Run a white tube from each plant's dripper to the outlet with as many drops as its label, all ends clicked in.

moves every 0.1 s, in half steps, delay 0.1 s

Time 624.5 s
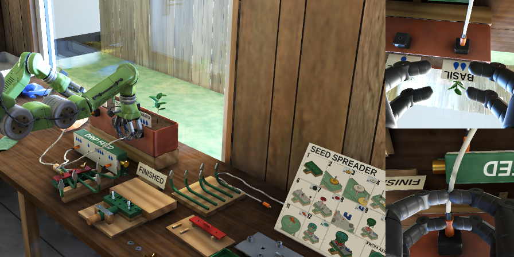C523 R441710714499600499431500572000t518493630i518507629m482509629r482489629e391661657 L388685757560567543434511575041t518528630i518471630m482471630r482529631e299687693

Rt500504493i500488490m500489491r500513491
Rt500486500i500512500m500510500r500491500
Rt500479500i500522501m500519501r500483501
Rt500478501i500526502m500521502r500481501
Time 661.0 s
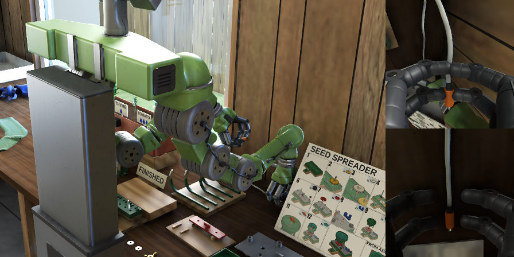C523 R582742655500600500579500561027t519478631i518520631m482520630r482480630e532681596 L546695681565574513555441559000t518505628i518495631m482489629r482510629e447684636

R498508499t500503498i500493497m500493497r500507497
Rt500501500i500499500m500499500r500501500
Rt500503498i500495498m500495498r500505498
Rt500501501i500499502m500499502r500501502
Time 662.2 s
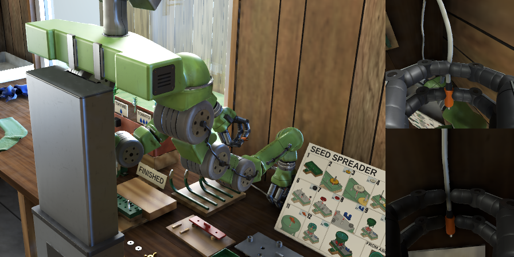C523 R582744656500600500579500561003t519489631i518508631m482513631r482487631e532681596 L546695681565574513555441559000t518505628i518495631m482489629r482510629e447684636

Rt500505500
Rt500504497i500493495m500493496r500507496
Rt500514490i500479484m500479487r500521487
Rt500521482i500469471m500470476r500530476
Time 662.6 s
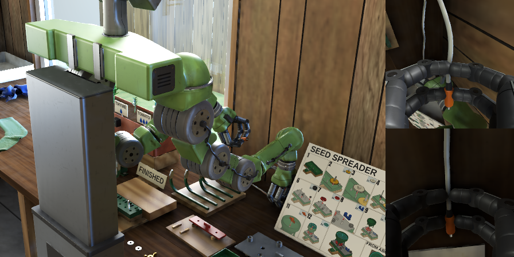C523 R582744656500600501579500561001t519490632i518508633m482513630r482487631e532681596 L546695681565574513555441559000t518505628i518495631m482489629r482510629e447684636

Rt500523480i500467467m500469473r500532473
Ri500467468
Lm500532473
Rt499521482
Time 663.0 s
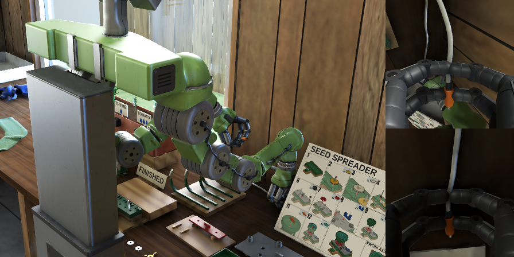C523 R582745656500600500579500561000t519492629i518507630m482510629r482489629e532681596 L546695681565574513555441559000t518505629i518495631m482489629r482510629e447684636

Ri500467470
R499498497
hold
hold
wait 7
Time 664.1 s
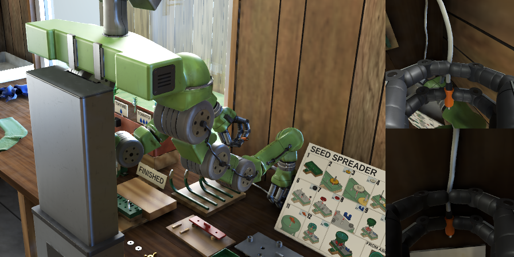C523 R582744655500600500579500561000t518492630i518506630m482510629r482489629e532682596 L546695681565574513555441559000t518505628i518495631m482489629r482510629e447684636

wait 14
Li500532468
hold
hold
hold
hold
hold
hold
hold
hold
Rt501522482
hold
hold
Rt500522481
hold
hold
hold
hold
hold
hold
hold
hold
hold
hold
hold
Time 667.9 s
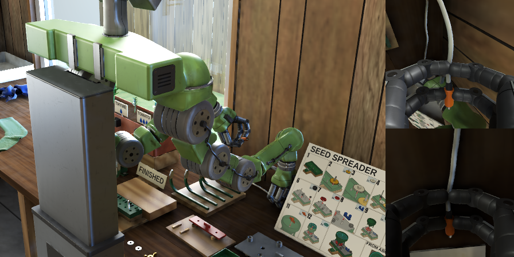C523 R582745655500600500579500561000t519492630i518506630m482510629r482489629e532682596 L546695681565574513555441559000t518505628i518494631m482489629r482510629e447684636

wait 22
R498486499 L499486502
R498472499500502500500 L498472503
R498454499 L495458509
R497438498500500500500 L493448512
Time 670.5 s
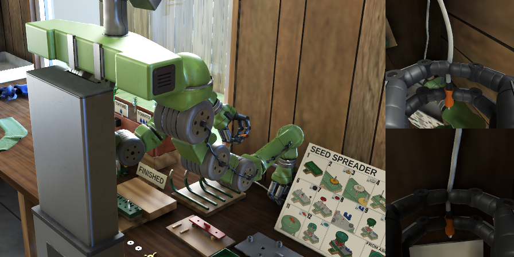C523 R582741656500600500580500560000t519492631i518506630m482510629r482489629e532681596 L546691682565575513555441559000t518505628i518494631m482489629r482510629e448683637

R498416496504500498500 L488434516506498501500
R498400496507500492500 L483426520511496504500
R497392494514500487500m500469474 L479422525514494508500
R496390495519500483500 L477424528514492508500
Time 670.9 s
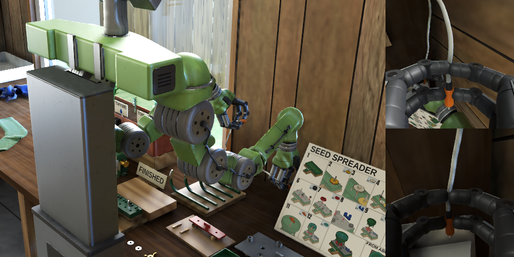C523 R582723655504600505580494560000t519492631i518506630m482510629r482489629e531680595 L544677686564575518555439557000t518505628i518494631m482489629r482510629e452678640

R496390491520500482500 L475430527510488506500
R495390493520498482500 L476440525503482502500
R496394491517494482500 L479452520491472495500
R496400491516488481500 L483462518480462491500
